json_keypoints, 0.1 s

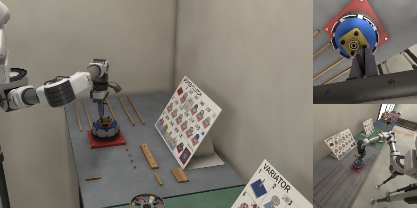R 607 11 144, 0 0 -100, -40 -92 0, 4. Base. Camera 347 -1602 903, 28 87 -40, 95 -30 3
{"arm": {"points": [607.2, 11.6, 264.5, 612.0, 22.5, 144.4, 602.3, 0.0, 144.5]}, "base": [0.0, 0.0, 0.000]}

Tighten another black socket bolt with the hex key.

{"arm": {"points": [606.4, 11.4, 264.5, 613.9, 17.4, 144.4, 598.4, 4.8, 144.5]}, "base": [0.2, 0.0, 0.000]}
